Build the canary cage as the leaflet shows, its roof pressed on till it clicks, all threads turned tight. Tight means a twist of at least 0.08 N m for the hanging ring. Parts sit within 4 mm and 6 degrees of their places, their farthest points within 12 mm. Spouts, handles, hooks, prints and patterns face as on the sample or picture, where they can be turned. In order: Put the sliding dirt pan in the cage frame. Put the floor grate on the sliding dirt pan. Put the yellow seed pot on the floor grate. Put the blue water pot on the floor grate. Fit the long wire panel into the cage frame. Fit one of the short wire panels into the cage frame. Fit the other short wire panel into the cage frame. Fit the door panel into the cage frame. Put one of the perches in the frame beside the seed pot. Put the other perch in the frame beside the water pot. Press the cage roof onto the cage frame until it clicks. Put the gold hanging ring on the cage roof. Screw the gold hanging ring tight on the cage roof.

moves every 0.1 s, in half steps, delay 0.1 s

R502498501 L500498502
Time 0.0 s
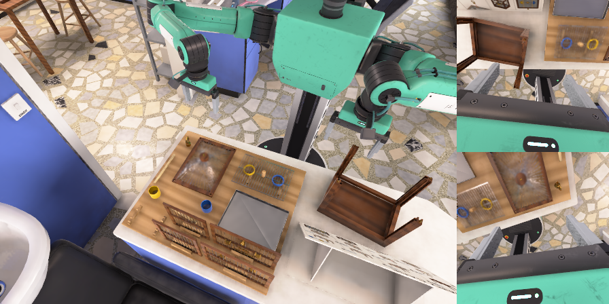C554 R470657416501600500416500554110e432616500 L578643358499600500415499553110e670604354

R502496501 L502496501
R500488502e500490498 L502488501e498490499
R500476502e500478498 L503476503e498478499
R501464504e500466498 L501464504e498466499
R503456503e501460496 L501458504e496460499
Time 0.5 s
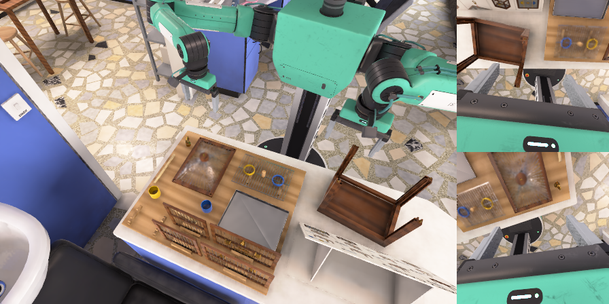C554 R470654416501600500416500554110e432612500 L578639358499600500415499553110e670599354

R502448501e501456496 L500448502e496456499
R502450501e501458496 L502448501e496458499
R500454502e501460496 L502454501e496460499
R500462502e499464496 L500462502e498462499
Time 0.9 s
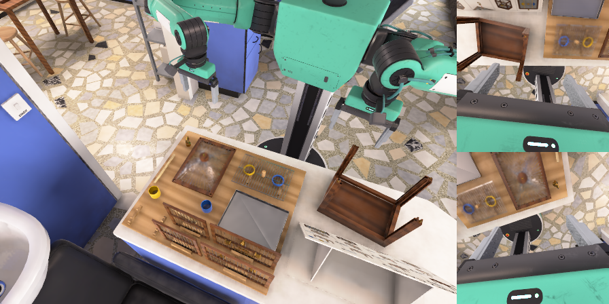C554 R471643416501600500416500554110e433602500 L578629358499600500415499553110e670590354

R500460502e499462496 L500462502e495462497
R500458502e499460496 L500458502e497460497
R500452502e501456496 L500452502e498456499
R503456503e501458498 L503456503e498458499
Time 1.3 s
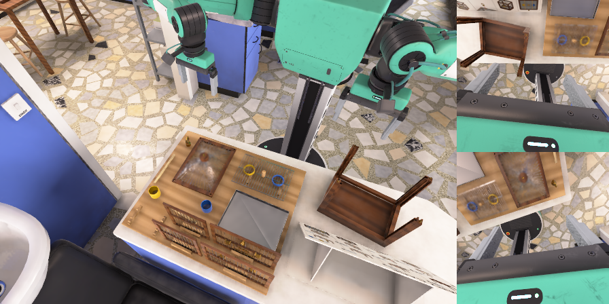C554 R470635416501600500416500554110e432593500 L578620358499600500415499553110e670581354

R503456503e501458496 L503456503e498458499
R502458501e499458496 L500456502e496458499
R500456502e501460496 L500456502e496458499
R500460502e499462496 L500460502e498462499
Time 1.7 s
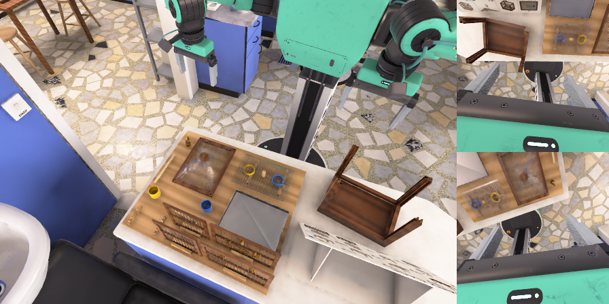C554 R471625416501600500416500554110e432584500 L578611358499600500415499553110e670572354

R500458502e499460496 L502458501e498462499
R503460503e499460496 L503460503e498460499
R503458503e499460496 L503458503e498458499
R502454501e501456496 L500454502e496456499
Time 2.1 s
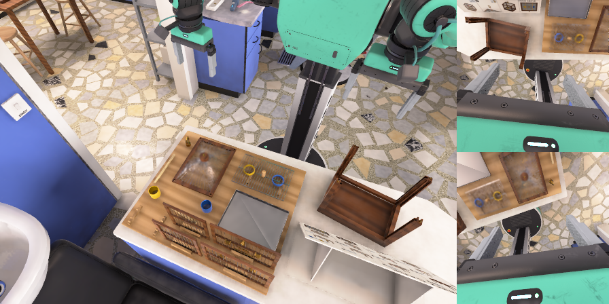C554 R471617416501600500416500554110e432575500 L578602358499600500415499553110e670563354

R500456502e501458496 L500456502e496460499
R500464502e499464496 L500464502e497466497
R500474502e500468498 L502474501e497468497
R502484501e500478498 L502484501e498478499
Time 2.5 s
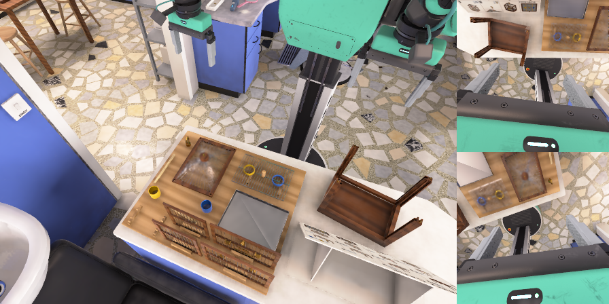C554 R470608416501600500416500554110e432567500 L578593358499600500415499553110e670554354

L503494503
hold
hold
hold
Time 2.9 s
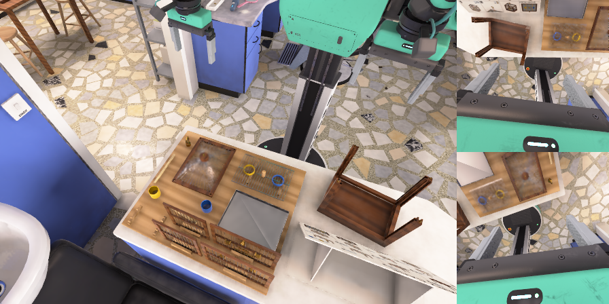C554 R470607416501600500416500554110e432566500 L578593358499600500415499553110e670554354

hold
B501497500
B502487500
B505473500
B507459500
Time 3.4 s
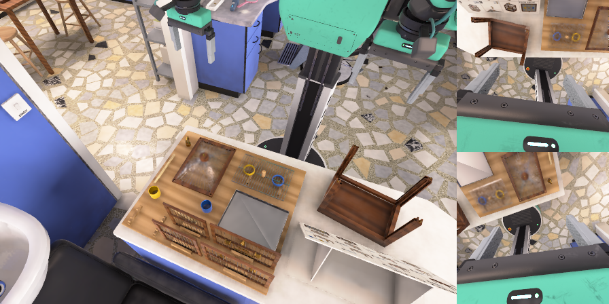C554 R469607417500600501416500554110e427566502 L577593359499600500415499553110e665554356

B509448499
B510443499
B510442499
B509447499
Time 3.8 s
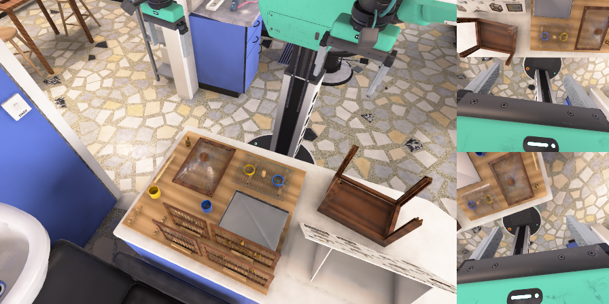C554 R445608427501600500416501555110e405566512 L552593369500600500415500553110e642553365

B508457500
B506469500
B503484500
hold
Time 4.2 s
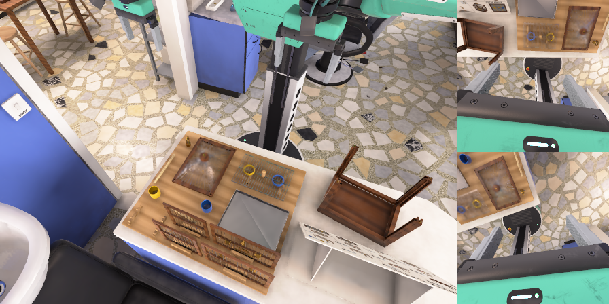C554 R429608434501600500416501555110e392566517 L537593375500600500415500553110e630554371

hold
R497502513 L504518493500508500460 B500500500
R475514533 L489538490500516500460
R453524553 L476560485500524500460
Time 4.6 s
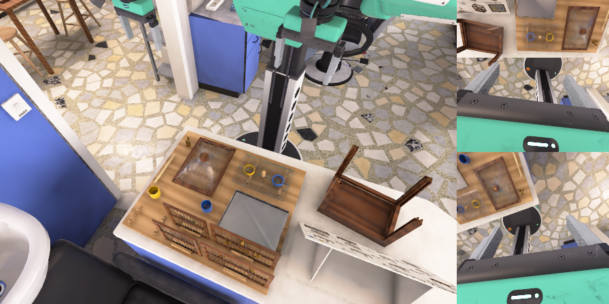C554 R429608436500600500416500554110e391567521 L538597373499600500419499558085e629556369

R444528565 L470574479500532500477
R447530569 L477586473500536500500e479536483
R454528565 L482590469498536500500e480534484
R467520549 L484590469499536502500e478536485
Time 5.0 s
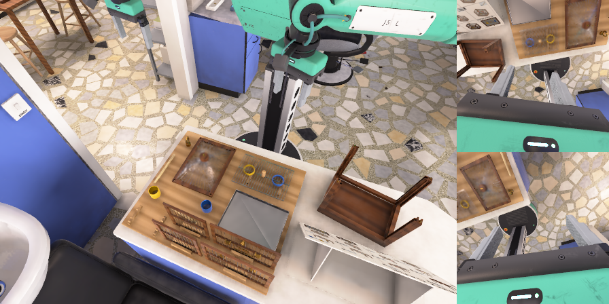C554 R416615450501600500416501554110e391573538 L531615367500600500436500577062e625563366

R478512534 L482590469500536502500
R490506517 L482590467500536500500
R498502507 L480592468500536500500
L478590468500538502500
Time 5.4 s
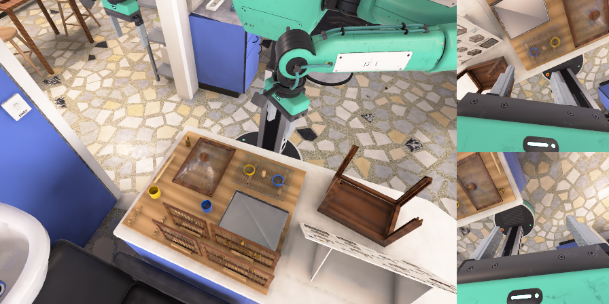C554 R413617454501600500416501554110e392575544 L528633361500600501456500590062e620572363

L480590470499538502500e470536489
L481588472498536500500
L480588470498536500500
L480590470500536500500
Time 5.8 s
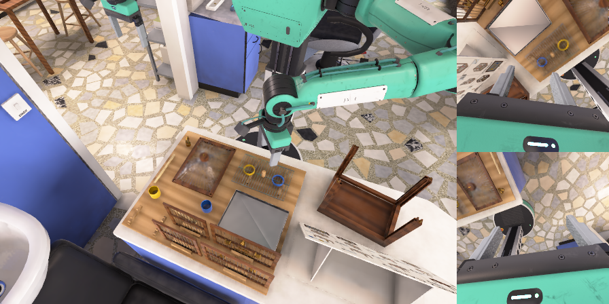C554 R413617454501600500416500555110e392575544 L523653354500600500482500598062e613581360

L480590468500536500500e461540493
L478590468500536502500e455540495
L478588468499536502500e456544497
L480588470499538502500e456546499
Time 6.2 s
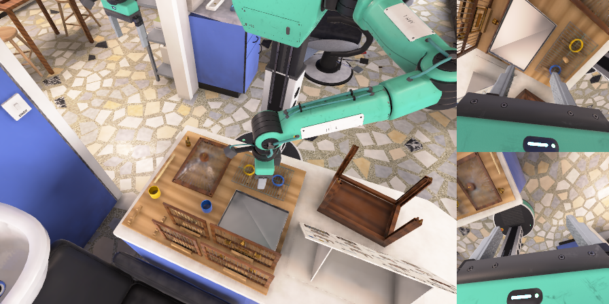C554 R413617454501600500416500555110e392575544 L518673346500600501510499600062e604590359

L480590470498536500500
L480590468498532500500
L479590466500528502500
L481586466500520502500
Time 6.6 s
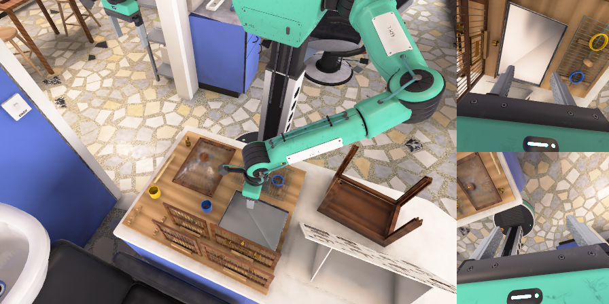C554 R413617454501600500416500555110e392575544 L513693339500600501535499594062e594601360

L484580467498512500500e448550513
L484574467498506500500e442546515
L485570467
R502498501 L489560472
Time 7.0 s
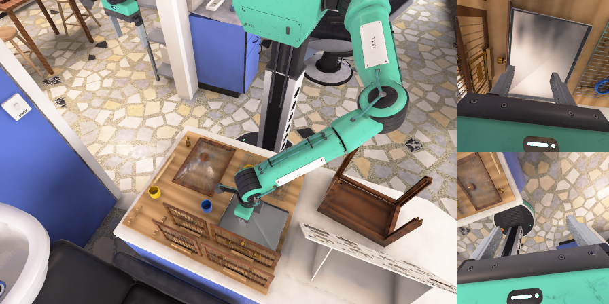C554 R413617454501600500416500555110e392575544 L509710332501600501543499590062e583612363

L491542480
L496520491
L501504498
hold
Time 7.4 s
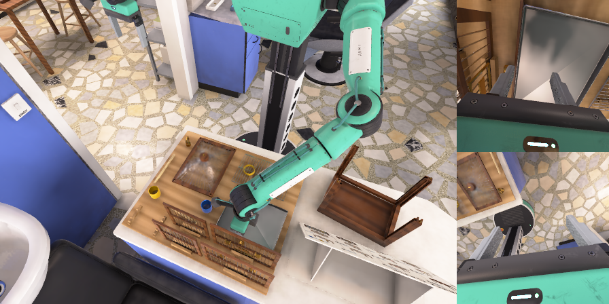C554 R413617454501600500416501555110e392575544 L507718328500600501543499590062e579617365

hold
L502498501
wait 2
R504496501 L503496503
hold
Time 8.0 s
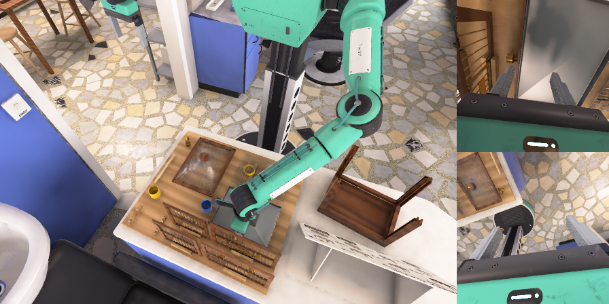C554 R413617454501600500416501555110e392575544 L507718328500600501543499590062e579617365

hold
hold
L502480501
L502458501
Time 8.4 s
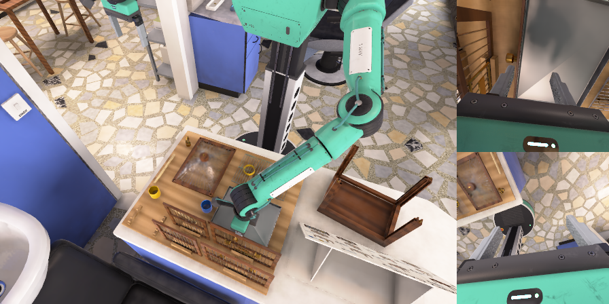C554 R413617454501600500416500555110e392575544 L507718328500600501543499590062e580616365

L504436499
R505498503 L501430504e511460487
L488440509e498464492
L471462516498500500500
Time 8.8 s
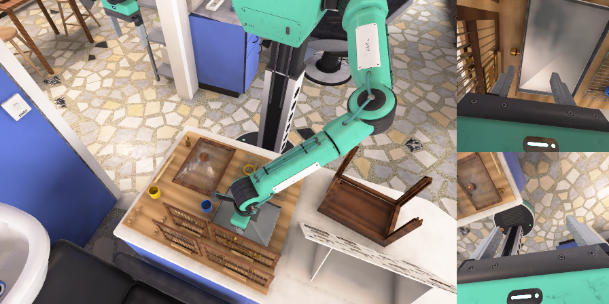C554 R414617454501600500416500555110e392575544 L507705328500600500543500590062e583608362

L463496517
L465524517498498500500
L482552511
L497566505
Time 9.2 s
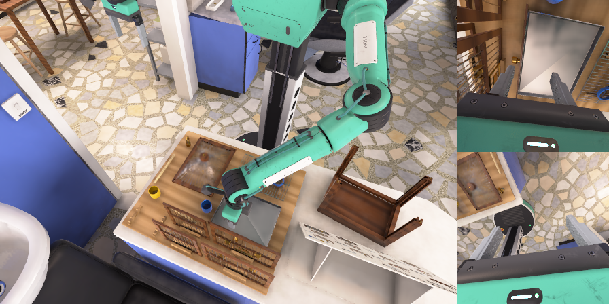C554 R413617454501600500416501555110e392575544 L499708331500600499542501591062e577611364

L502562501
L502544501
L502522501e484512508
hold
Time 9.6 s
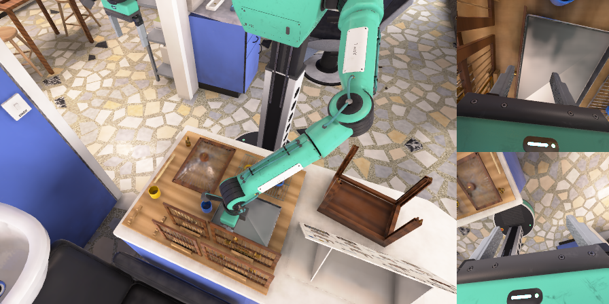C554 R413617454501600500416500555110e392575544 L499718331500600499542501591062e573617367

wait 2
L504498501
hold
L504498501
L504498501
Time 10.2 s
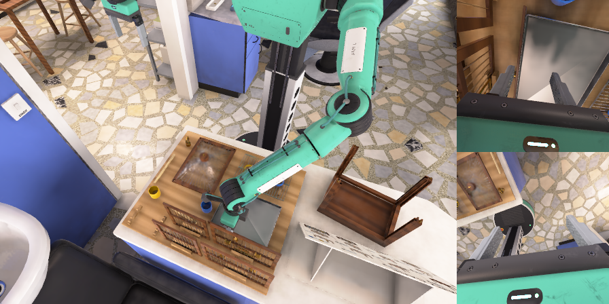C554 R413617454501600500416501555110e392576544 L499718331500600499542501591062e573617366

L504498501
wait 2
L502500500500500500490
L501502496
L499504494
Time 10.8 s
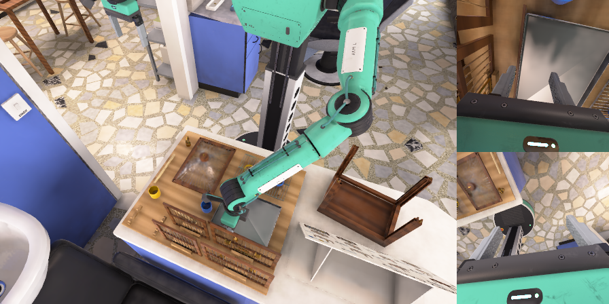C554 R413617454501600500416501555110e392576544 L499719331500600499542501591052e573617367

L499506494
L499506494
L499506496
L499506496
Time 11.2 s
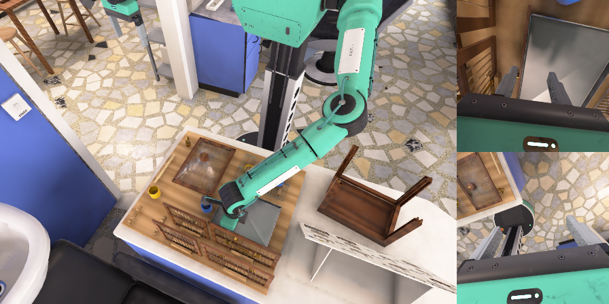C554 R413617454501600500416501555110e392576544 L498720329500600499542501591052e570619368

L500508498
L502508500
L502510501
L502510500
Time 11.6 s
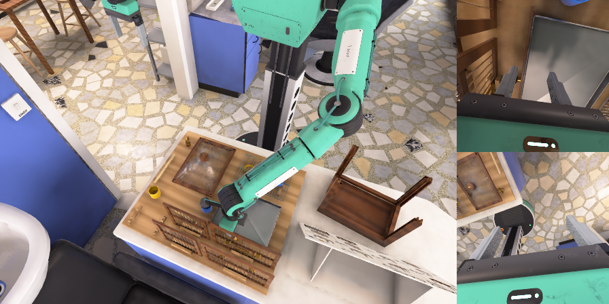C554 R413617454501600500416501555110e392576544 L498722329500600499542501591052e569621369

L502510501
L502510501
L504510501
L504508501
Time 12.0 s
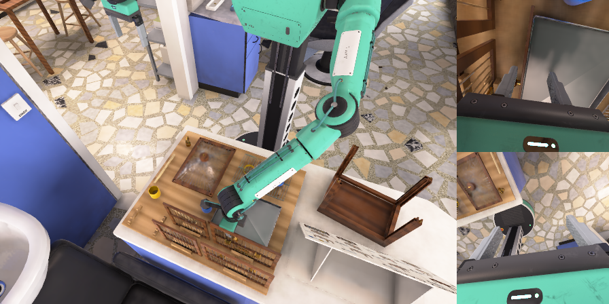C554 R413617454501600500416501555110e392576544 L498725329500600499542501591052e568623370

L502508501
hold
hold
hold
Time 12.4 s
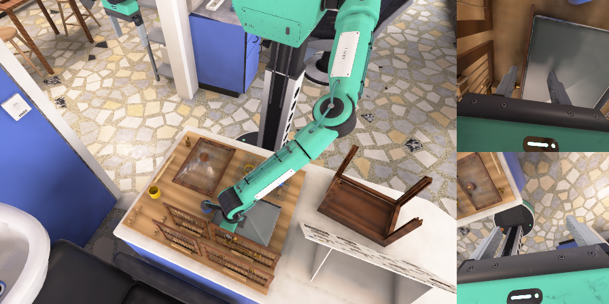C554 R413617454501600500416501555110e392576544 L498727329500600499542501591052e567624371

L504498501500500500497
hold
L502498501500500500460
L502498501500500500460
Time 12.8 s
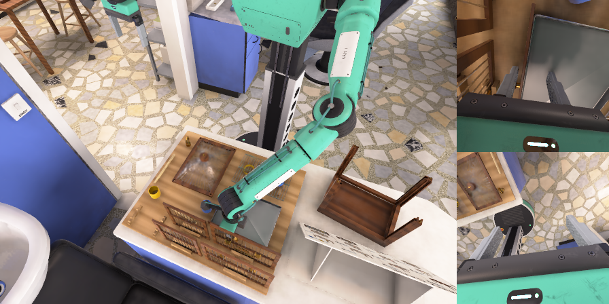C554 R413617454501600500416501555110e392576544 L498727329500600499542501591028e567624371

L503498503500500500472
hold
hold
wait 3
L505476503
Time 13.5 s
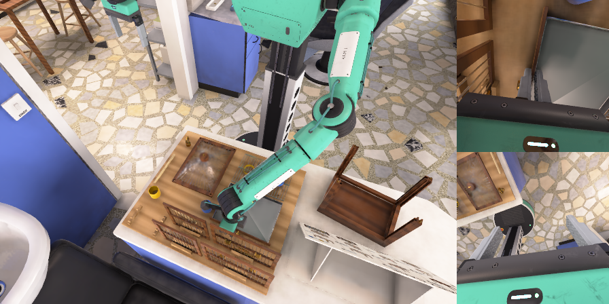C554 R413617454501600500416501555110e392576544 L498727329500600499542501591006e567624371

L508452506
L517436512500496500500e537454474
L530434528502492500500e551450473
L552440545502484500500e571454472
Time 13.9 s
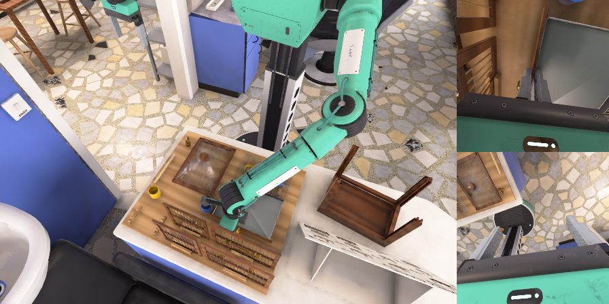C554 R413617454501600500416501555110e392575544 L500717331500600498540502592006e576615365

L572452558502474500500e589458476
L580466565502468501500e586466483
L574478566504464499500e574478492
L565490562504462499500e561486497
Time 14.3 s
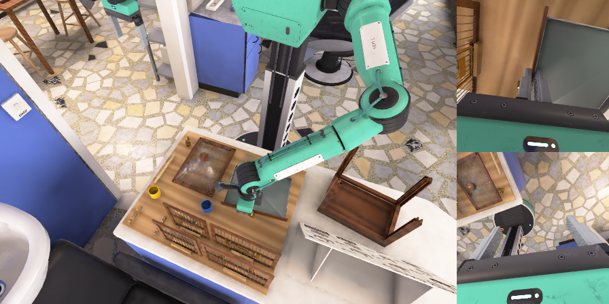C554 R414617454501600500416501555110e392575544 L516708345499600499518501598006e595607361

L555498556502460500500
L551498555502460500500
L553500555501462498500
L553500555501462498500
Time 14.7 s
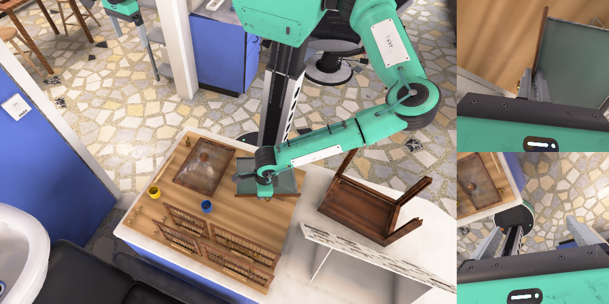C554 R413617454501600500416501555110e392575544 L527708356500600499488501599006e607606362

L553500555502462500500
L553500555500462500500e541502508
L553500555500460500500e539500509
L551500555502462500500
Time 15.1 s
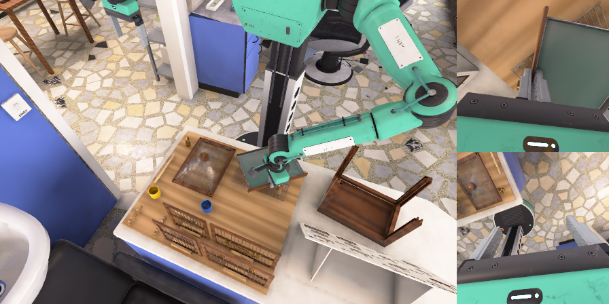C554 R414617454501600500416500555110e392575544 L536709367500600499464501593006e618606364

L553500555502462500500
L553500555502462500500
L550500553502462500500
L551500555502462500500
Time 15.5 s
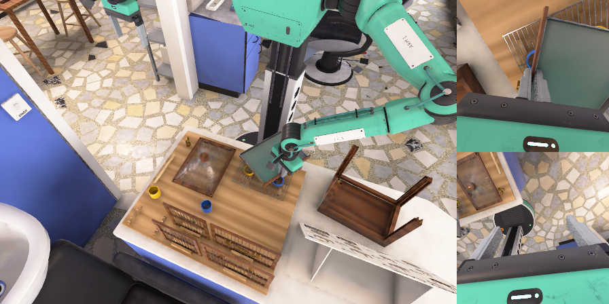C554 R414617454501600500416500555110e392575544 L549709379500600499436501576006e628608367

L551500555500460500500
L553502555500460500500e542504518
L553504555502462500500
L553506557502462501500
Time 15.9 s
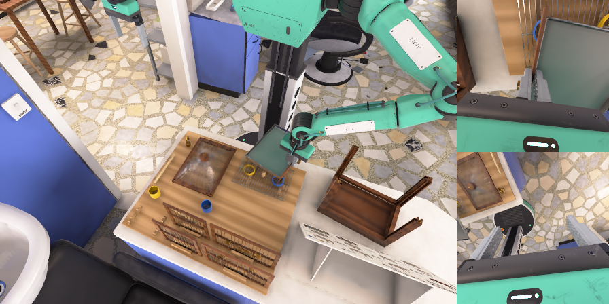C554 R414617454501600500416500555110e392575544 L558710389500600499418501557006e638609372

L554508559502462501500
L554510559502462500500
L554510559502462500500
L554510559500462500500e537504526
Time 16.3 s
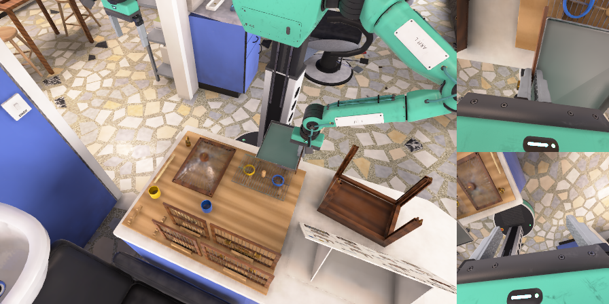C554 R414617454501600500416500555110e392575544 L571712403500600500404500528006e648612378

L553508557500462500500e535502526
L553510557500462500500e536504528
L556510558500462500500e536504530
L554510559500462502500e534502531
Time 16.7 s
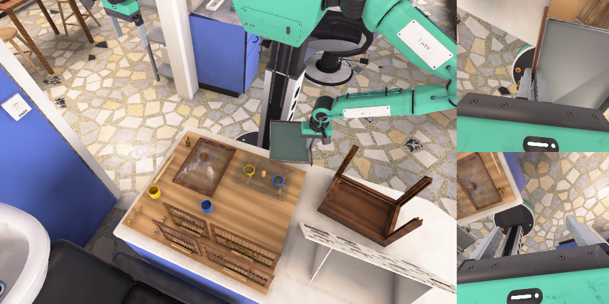C554 R414617454501600500416500555110e392575544 L583715415501600500400501499006e656613384

L554510559502462501500e534498529
L553508557502462500500
L553508557500462500500
L555510556500462500500
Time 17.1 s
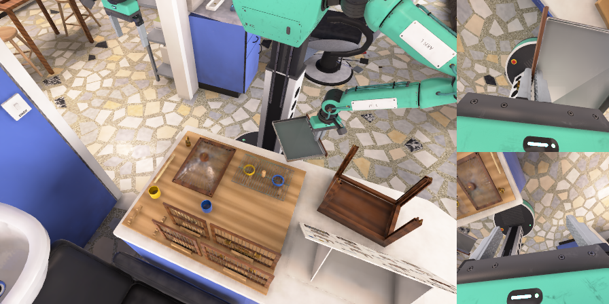C554 R414617454501600500416500555110e392575544 L593717426501600500403501474006e663613390

L555510556500462500500
L561510547500462500500
L568508533500462502500
L583508510500462500500
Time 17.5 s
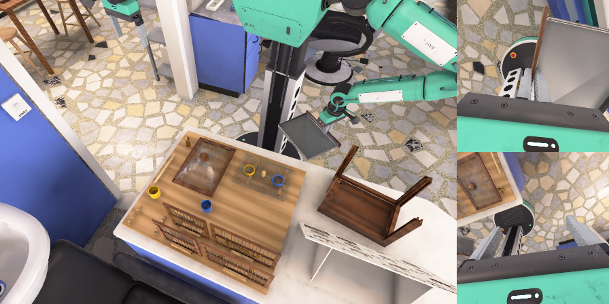C554 R414617454501600500416500555110e392575543 L605720436500600500415501448006e670610397

L594506489500462500500
L601506467500466500500
L599504453500470500500
L598504445498474500500
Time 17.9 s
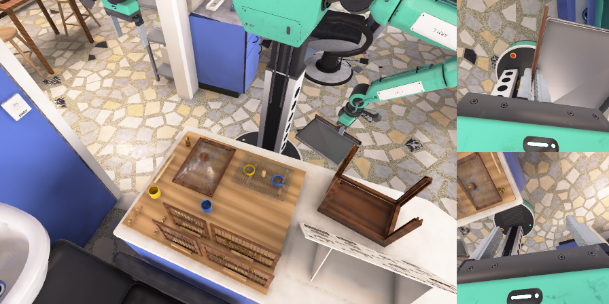C554 R414617454501600500416500555110e392575543 L626721432500600501432501427006e678593404

L595502441498478500500
L591502436498484500500
L587502429498488500500
L579502429
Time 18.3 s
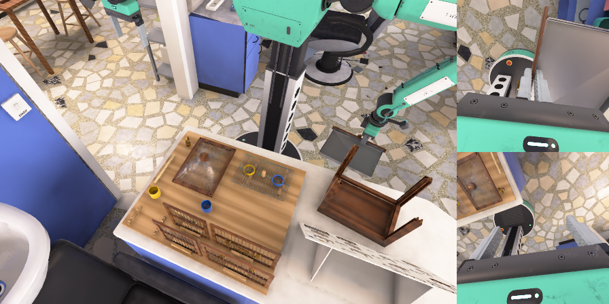C554 R414617454501600500416500555110e392575543 L646722419500600500443500418006e681581408

L567502432
L541504440500498500500
L516506457
L500504477
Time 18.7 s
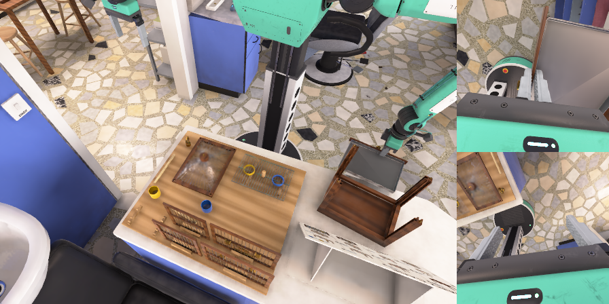C554 R414617454501600500416500555110e392575543 L658723405500600501446500416006e681579408

L499500494
hold
L499498504498500500500
hold
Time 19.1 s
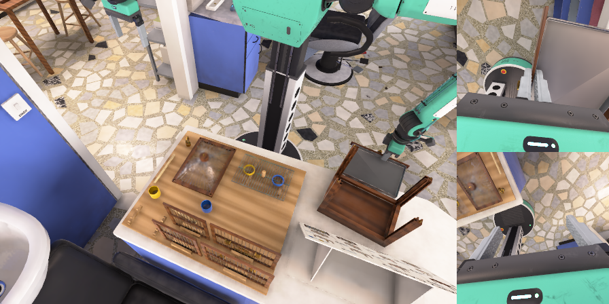C554 R414617454501600500416500555110e392575543 L658724403500600500446500416006e681579408

hold
hold
L500496502
L502504500
L504516493499502502500
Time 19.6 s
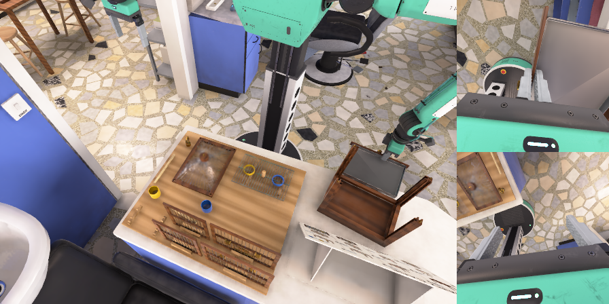C554 R414617454501600500416500555110e392575543 L658724403500600500445500416006e681580408

L503520487
L498514484
L492506485499500502500
L490500486
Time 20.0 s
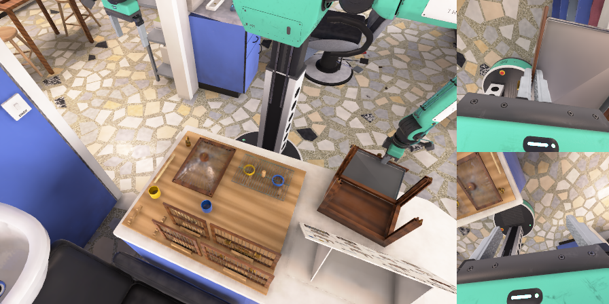C554 R414617454501600500416500555110e392575543 L658728400499600500445499417006e680583406

L488496486498500500500
L488496484
L491498488
L497498497
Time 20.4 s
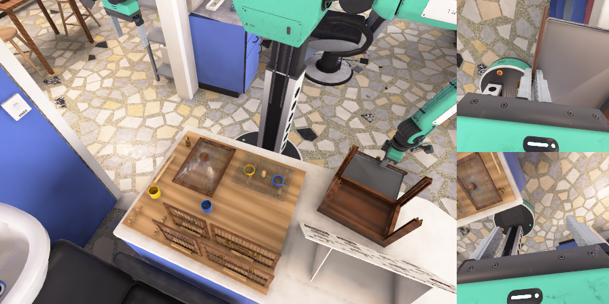C554 R414617454501600500416500555110e392575543 L655728396499600499445499417006e680584406

hold
hold
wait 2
L497498503
L495498503
